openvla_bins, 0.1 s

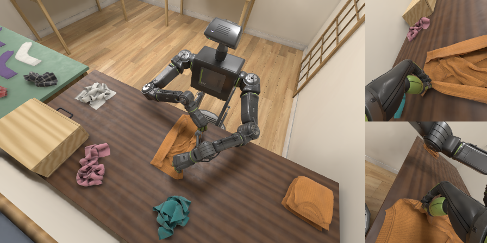R 114 42 982, 4 63 78, 72 52 -45, 0, tips 15 44 123, 23 51 126, 8 53 126, -13 47 122, -28 49 109. L -13 226 854, -5 56 83, 99 -5 10, 0, tips 16 -39 125, 21 -52 126, 6 -51 125, -12 -47 122, -27 -49 109. Base. Camera 886, 5 -56 -83

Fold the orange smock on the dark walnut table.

125 127 129 125 130 126 0 128 128 128 128 128 128 128 128 128 128 128 128 128 128 128 125 127 129 128 128 128 0 128 128 128 128 128 128 128 128 128 128 128 128 128 128 128 128 128 128
